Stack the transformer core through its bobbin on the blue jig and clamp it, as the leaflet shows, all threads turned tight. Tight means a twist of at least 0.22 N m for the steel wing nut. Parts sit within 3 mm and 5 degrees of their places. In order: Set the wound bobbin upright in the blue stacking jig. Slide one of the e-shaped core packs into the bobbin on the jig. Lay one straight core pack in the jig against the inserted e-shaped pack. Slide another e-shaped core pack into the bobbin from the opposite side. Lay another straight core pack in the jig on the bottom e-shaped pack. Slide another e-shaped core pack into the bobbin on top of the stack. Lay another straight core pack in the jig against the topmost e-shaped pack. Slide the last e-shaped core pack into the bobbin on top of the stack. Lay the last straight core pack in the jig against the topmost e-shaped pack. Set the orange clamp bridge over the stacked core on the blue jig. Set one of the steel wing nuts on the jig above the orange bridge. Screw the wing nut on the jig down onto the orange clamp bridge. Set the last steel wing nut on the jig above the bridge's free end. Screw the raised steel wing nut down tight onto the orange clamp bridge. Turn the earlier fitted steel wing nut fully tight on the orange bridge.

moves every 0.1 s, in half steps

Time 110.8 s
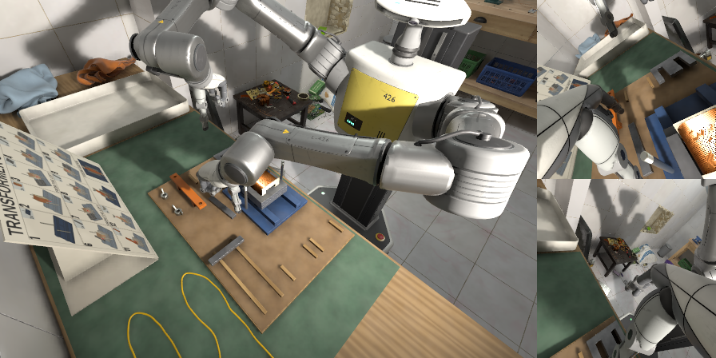C548 R461606409499600500527500596103t509491633i526611635m507611635r489544571e473540464 L472634357500600501578501438073t509510633i517388634m507453580r489456571e573566315

L494514502499498503500
hold
hold
hold
hold
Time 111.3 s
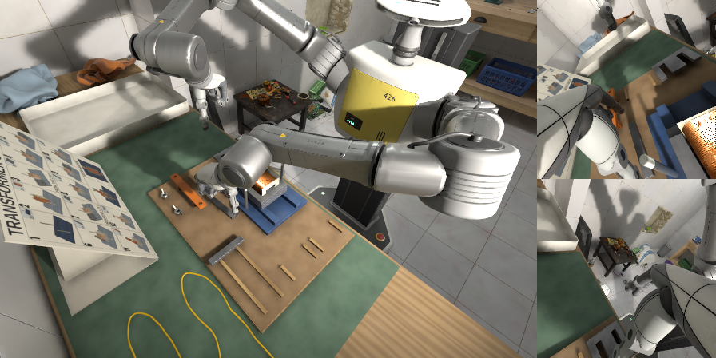C548 R461606409499600500527500596103t509491633i526611635m507611635r489544571e473539464 L471637357499600501579501439073t509510633i517388634m507453580r489456571e572566315

L504498500
R505498497 L506496498
hold
hold
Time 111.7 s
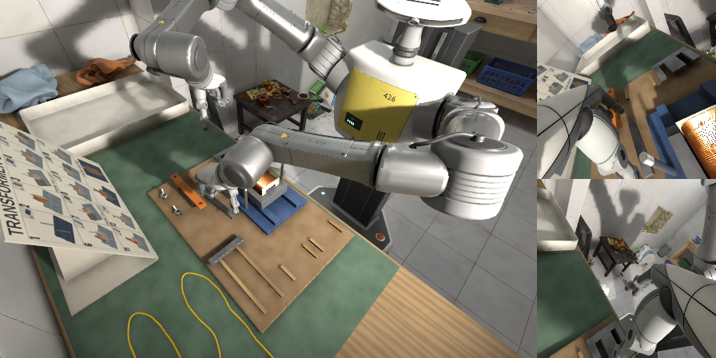C548 R462606409499600500527500596103t509491633i526611635m507611635r489544571e473540463 L471636357499600501579501439073t509510633i517388634m507453580r489456571e572566315

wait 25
L502512499
L502524499
L503530501
L503530501
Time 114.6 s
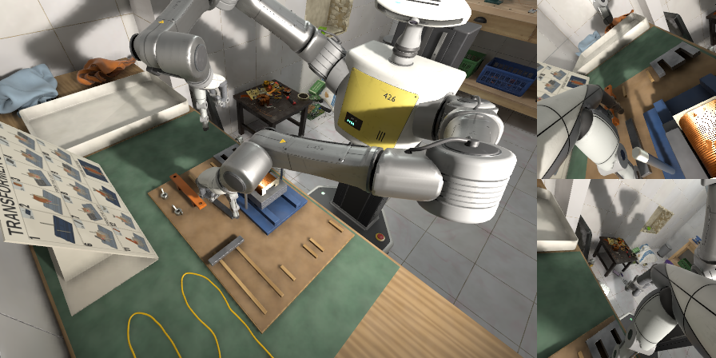C548 R461606409499600500527500596103t509491633i526611635m507611635r489544571e473540463 L471640357499600501579501439073t509510633i517388634m507453580r489456571e572569315

L503524501
L503518501500500500500
hold
L503502501
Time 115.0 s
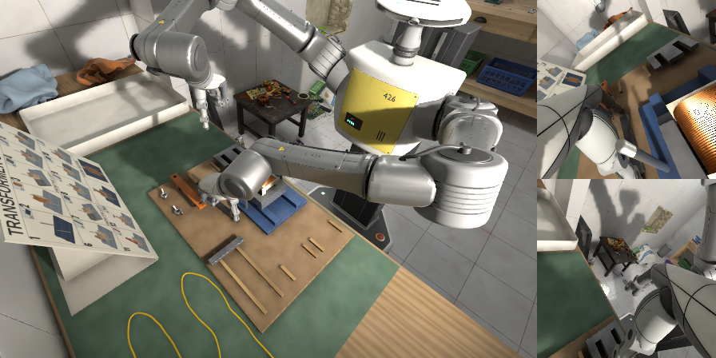C548 R462606409499600500527500596103t509491633i526611635m507611635r489544571e473539463 L471645357499600501579501439073t509510633i517388634m507453580r489456571e571571314

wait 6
L503500501t501495501i500507501
Lt501493501i500509501
Li500508501
Lt501495500i500506500
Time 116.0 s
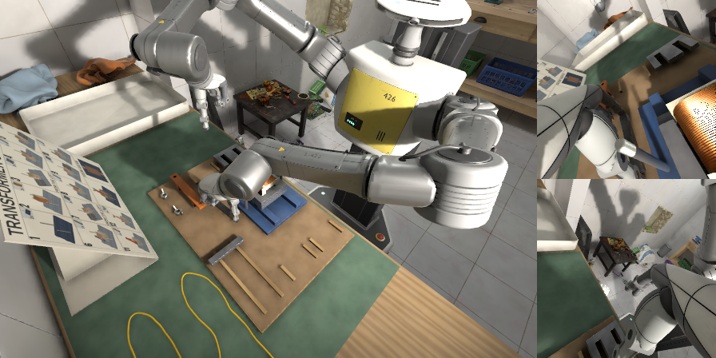C548 R462606409499600500527500596103t509491633i526611635m507611635r489544571e473539463 L471645357499600501579501439065t509506634i517396635m507453580r489456571e571571314

L502500503t500498501i500503501
Lt500492501i500508501m500500499r500500499
Lt500486502i500512501m500500496r500500497
L503500501t500484502i500513501
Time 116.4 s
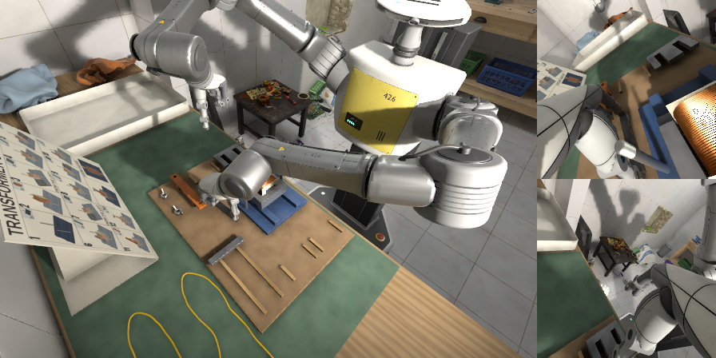C548 R462606409499600500527500596103t509491633i526611635m507611635r489544571e473540463 L471645357499600501579501439064t509505634i516398635m507453579r489456570e571571315

Lt500484502i500514501m500500496r500500497
Lt500484502m500500497r500500497
Lt500484502i501514501m500500497r500500497
Lt500485502m500500497r500500497
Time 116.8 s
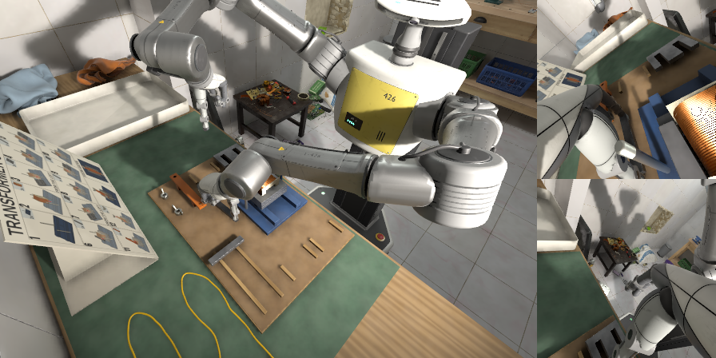C548 R462606409499600500527500596103t509491633i526611635m507611635r489544571e473540463 L471645357499600501579501439063t510505634i516398635m507453574r489456566e571571315

Lt500485501m500500497r500499497
Lt500485501m500500497r500499497
L503498501t500485502m500500497r500499497
L503490501t500485502m500499497r500499498
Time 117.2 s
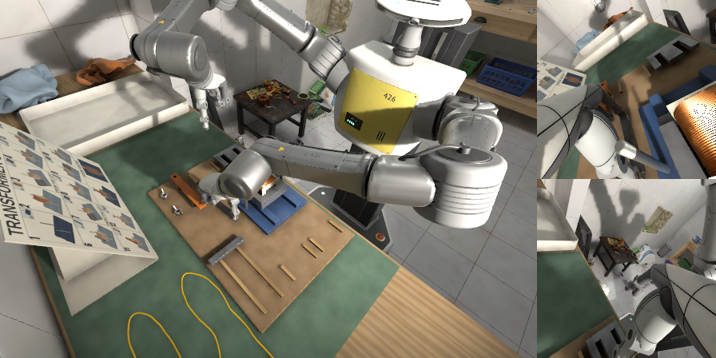C548 R462606409499600500527500596103t509491633i526611635m507611635r489544571e473540463 L471645357499600501579501439063t510505633i517398635m507453570r489455562e571571315

L503478501t499485502r500499498
L503460501t500485502m500499499r500498499e500486504
L504446500t500485502e504474507
L503426501t500485502
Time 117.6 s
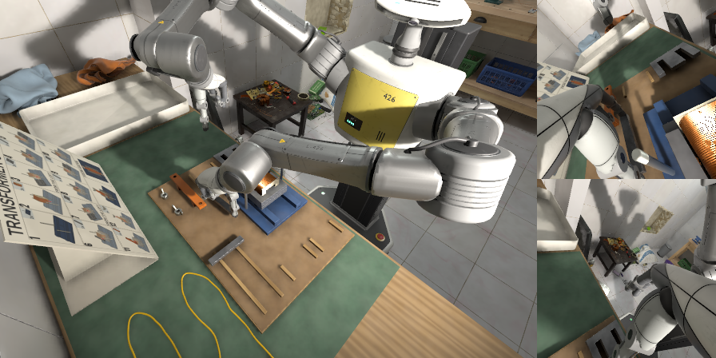C548 R462606409499600500527500596103t509491633i526611635m507611635r489544571e473540463 L471638357499600501579501439063t510505634i517398635m507452568r489453560e572567315

L503414501t500485502
L504400502500496500500t500485502
L507396503500492500500t500485502e511452514
L513412509500480500500t500485501e518438517
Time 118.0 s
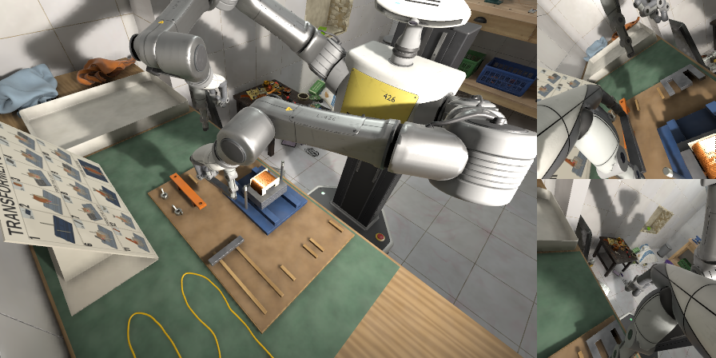C548 R461606409499600500527500596103t509491633i526611635m507611635r489544571e473540463 L471619357499600501581502441063t510505634i517398635m507452568r489453560e575558317

L520440513500468500500t500485501e524434520
L522472517500462500500t500485502e524436523
L523494514500462500500t500485502e518438529
L521504515500462500500t500485502
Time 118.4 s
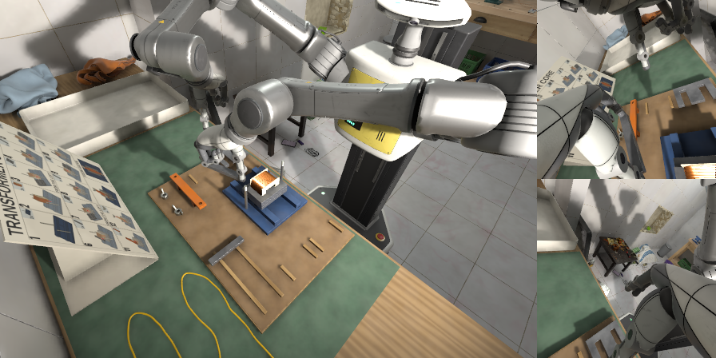C548 R462606409499600500527500596103t509491633i526611635m507611635r489544571e473540463 L475611360499600501593501463063t510505634i517398635m507452568r489453560e581543322

L522506517500460500500t500485502
L523504518500460500500t500485502
L524504516500460500500t500485502
L524506516500460500500t500485502
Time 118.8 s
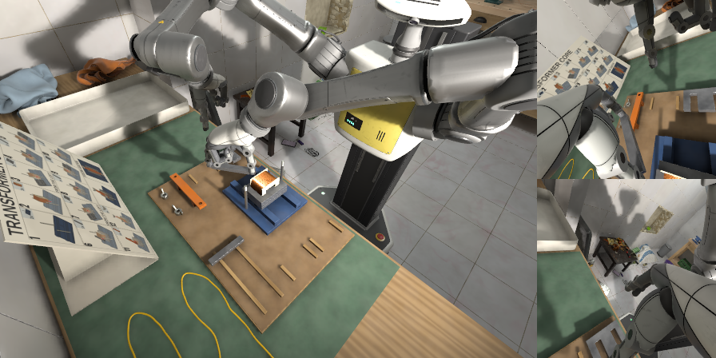C548 R462606409499600500527500596103t509491633i526611635m507611635r489544571e473540463 L479613364499600500600501491063t510505634i517398635m507452568r489453560e583532330

L521506515500460500500t500485502
L521506515500460500500t500485502
L522506517500462500500t500485501e491484527
L522504517500462500500t500485501e489484531
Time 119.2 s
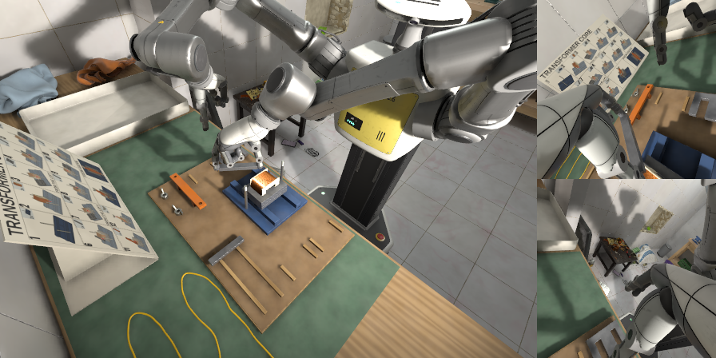C548 R461606409499600500527500596103t509491633i526611635m507611635r489544571e473540463 L483615367499600500598501520063t510505634i517398635m507452568r489453560e583527336

L522504517500460500500t500485501e487486532
L522504517500460500500t500485502e484486534
L524506516500462500500t500485502e481486538
L523504514498462501500t500485502
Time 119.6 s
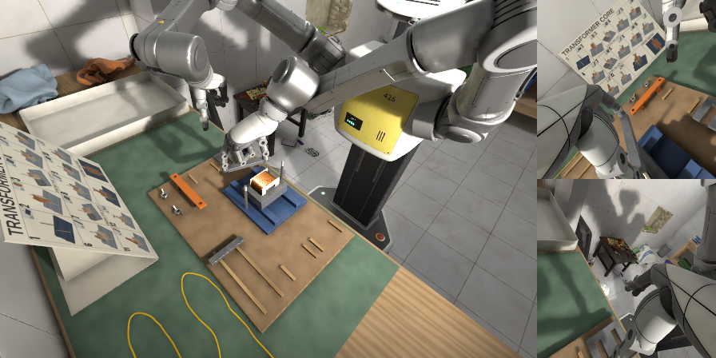C548 R461606409499600500527500596103t509491633i526611635m507611635r489544571e473540463 L487616370498600500588501547063t510505634i517398635m507452568r489453560e581523343

L521508515499462498500t500485502
L521512515499464498500t500485502
L519522512500468500500t500485502
L516536506500476500500t500485502
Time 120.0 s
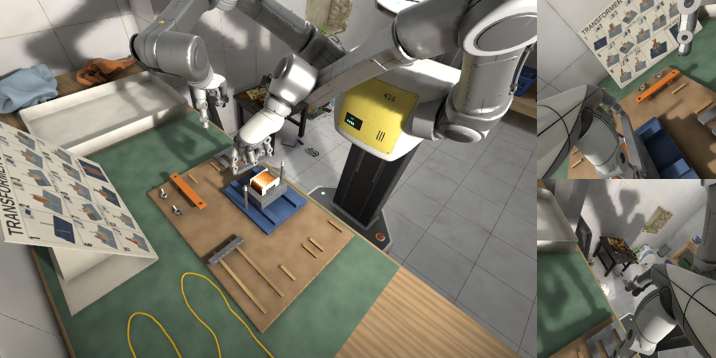C548 R461606409499600500527500596103t509491633i526611635m507611635r489544571e473540463 L491619373498600499573502568063t510505634i517398635m507452568r489453560e577522350

L513546501499486498500t500485502
L510542501499494498500t500485502e473518505
L506532498t500485502e481514503
L504516500t500485502
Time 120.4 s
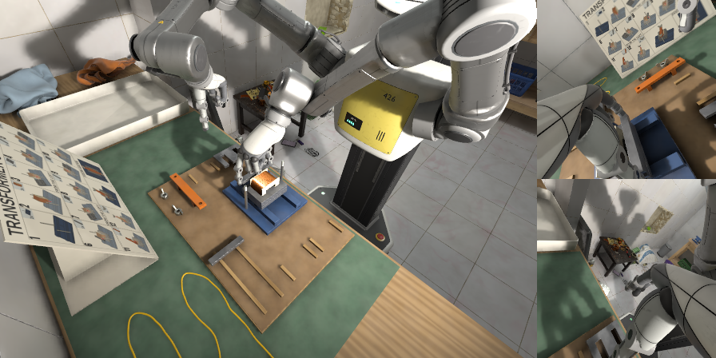C548 R461606409499600500527500596103t509491633i526611635m507611635r489544571e473540463 L492628373499600499569501573063t510505634i517398635m507452568r489453560e571525352

Lt500485501
Lt500485501
Lt500485502
Lt500485502
L503500498t500485502
L505504497t500485502
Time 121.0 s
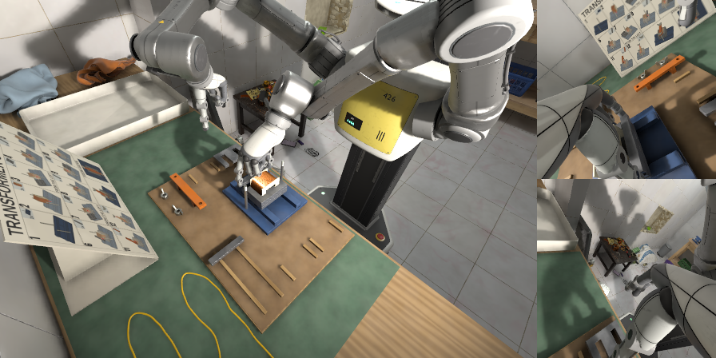C548 R461606409499600500527500596103t509491633i526611635m507611635r489544571e473540463 L493629373499600499569501573063t510505634i517398635m507452568r489453560e571525352

L507508496t500485502
L507508496t500485502
L507506496499498503500t500485502
L505506497t500485502
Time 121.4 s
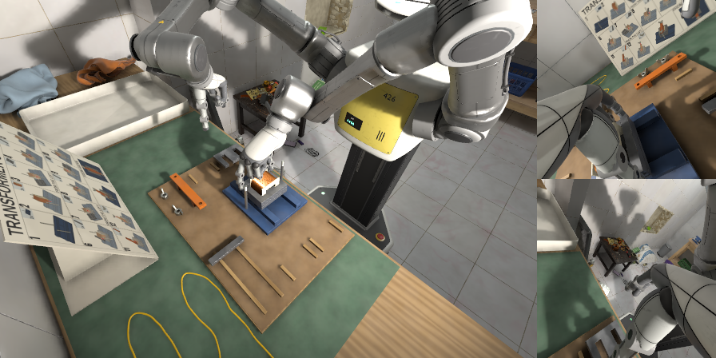C548 R461606409499600500527500596103t509491633i526611635m507611635r489544571e473540463 L493631372498600499568502573063t510505634i517398635m507452568r489453560e571526351

L506506498500500500500t501485502
L506506498t501485502
Lt501485501
Lt501485501
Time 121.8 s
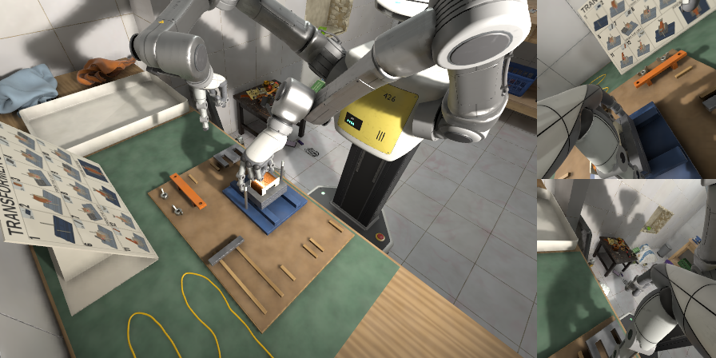C548 R461606409499600500527500596103t509491633i526611635m507611635r489544571e473540463 L494632372499600499568502573063t510504634i517398635m507452568r489453560e570527350

Lt501485502
Lt500485502
Lt501485502
Lt501485502
Lt500492501i500507501
L502498499t500501500i500501500
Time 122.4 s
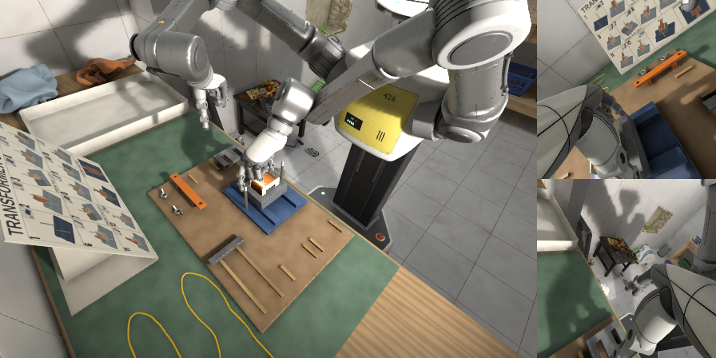C548 R461606409499600500527500596103t509491633i526611635m507611635r489544571e473540463 L494632372499600499568502573063t510505634i517398635m507452568r489453560e570527350

L502496499i500499500
L504496500
Lt500500501i500499500
Lt500501500i500499500
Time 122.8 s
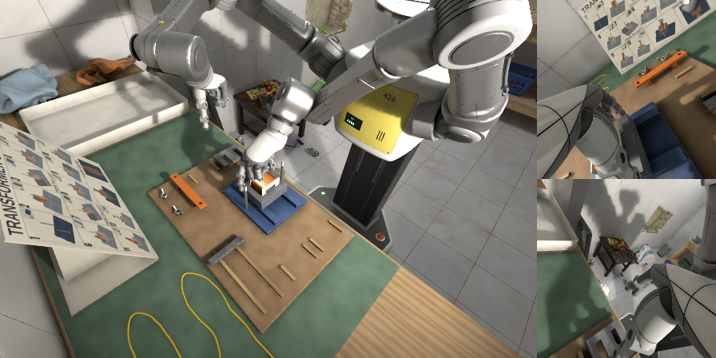C548 R461606409499600500527500596103t509491633i526611635m507611635r489544571e473540463 L494632371499600499568502573067t509507634i517396635m507452568r489453560e571527350

L503498501t499504499i500495500m500500501
Li500492499m500501506r500502505
Li500495499
Lt500500501m500500507r500501506
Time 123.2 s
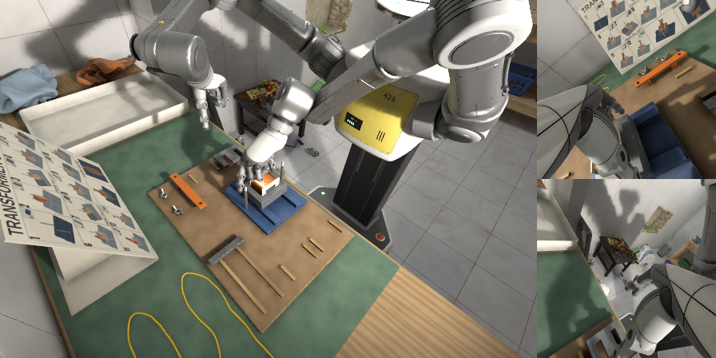C548 R462606409499600500527500596103t509491633i526611635m507611635r489544571e473540463 L494632372499600499568502573073t509510633i517389634m507453573r489455564e570527350

Rt501504500i500499500m500496500 L503490501i499500500m500500506r500501506
Rt501506500i500495500m500495500 L501476502t500498501m500500505
Rt501505500i500492500m500495500 L499458503m500500503r500501503
Rt501505500i500496499m500495500 L501442502r500501502
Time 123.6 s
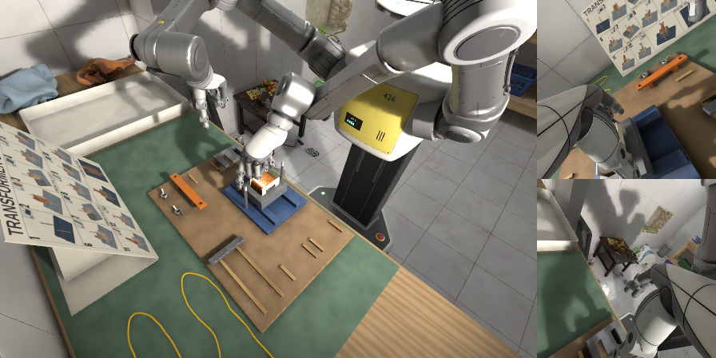C548 R461606409499600500527500596092t510497634i526605636m507606635r489544571e473540463 L493628372499600499568502573072t509509633i516389634m507453579r489456570e573524351

Ri500497500m500495500 L503436482m500500501e535474499
Rt500510501i500498500m500496500r500500499 L504438450e544480479
Rt500501500i500499500m500499500r501500500 L506450423e548492460
L509464406e546502450
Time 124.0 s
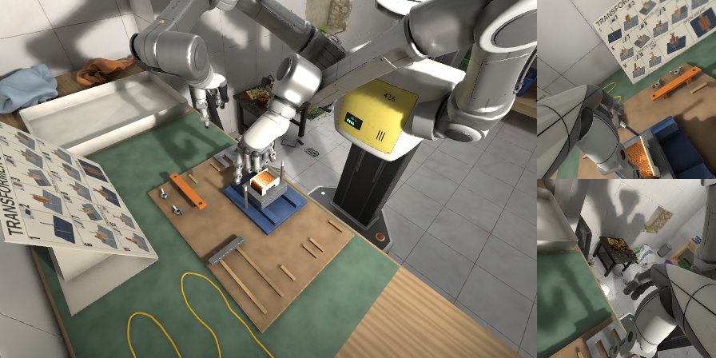C548 R462606409499600500527500596081t511504634i526601636m507601635r489544571e473540463 L494615363499600499568502573071t509508634i516389634m507453580r489457571e582520347

R504498500500496500500r500500501 L510474399502500499500e542508447
R503500501500490500500 L510474399
R506502501500484500500 L509476402
R506504501500478500500 L509478406
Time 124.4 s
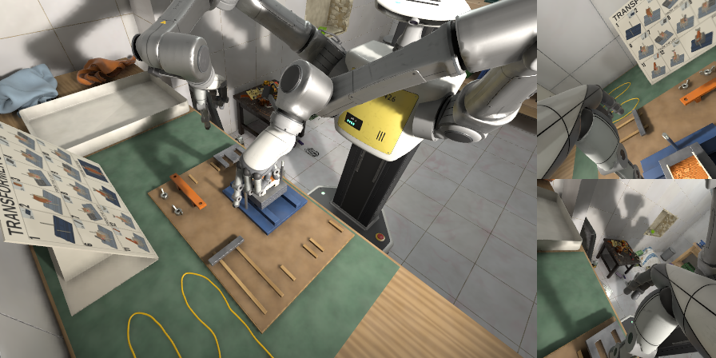C548 R462607409500600500520500598085t510501634i526602635m507602635r489544572e473539463 L495610342499600500569500573071t509508634i516389634m507453580r489457571e592521336

R506506501500474500500 L509480416
R507510500500468500500 L508482431
R507510500500464500500 L506486446e514508484
R508510502500462500500 L506490461
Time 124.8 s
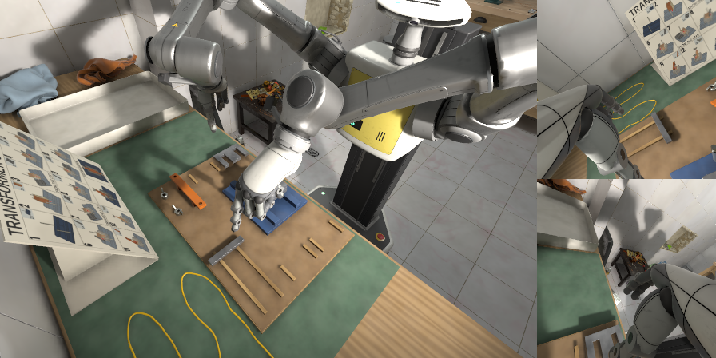C548 R463609409500600500498500600085t510501634i526602635m507602635r489544572e473539464 L496607327499600500568500573071t509508634i516389634m507453580r489457571e598524330

R507510503500462500500e509488499 L504492476500500500500
R506510501500464500500e517478497
R507508500501464502500e515478498
R508510502499462503500e508488505
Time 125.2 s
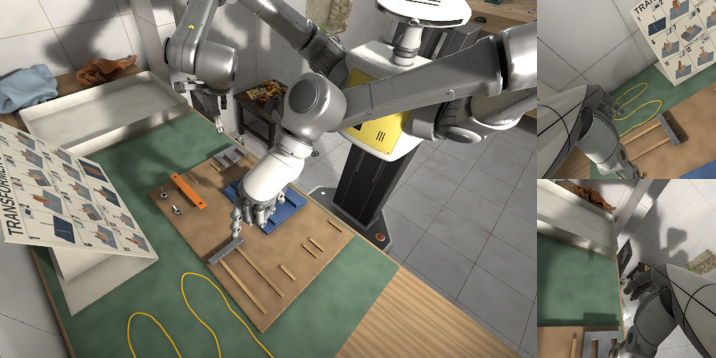C548 R463612409500600500471500596085t510501634i526602635m507602635r489544572e476535464 L496606323499600500568500573071t509508634i516389634m507453580r489457571e599524329

R507510503498462501500e503496508
R506510501500462500500
R506510501500462500500
R507510500500462500500
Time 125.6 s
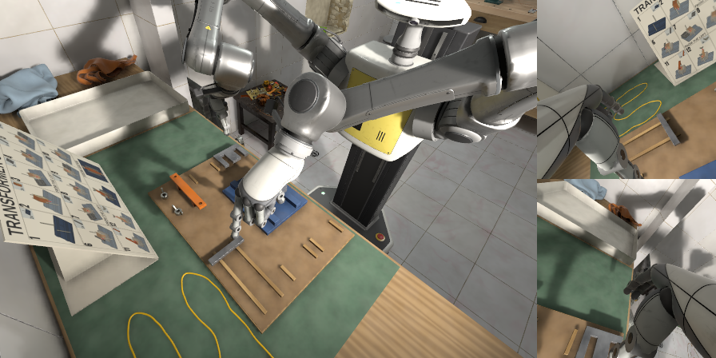C548 R464614409499600500445500584085t510501634i526602635m507602635r489544572e476535467 L496606324500600500568500573071t509508634i516389634m507453580r489457571e599524329

R506510501500464500500
R506510501499464503500
R507510503499462503500
R508510502500462500500
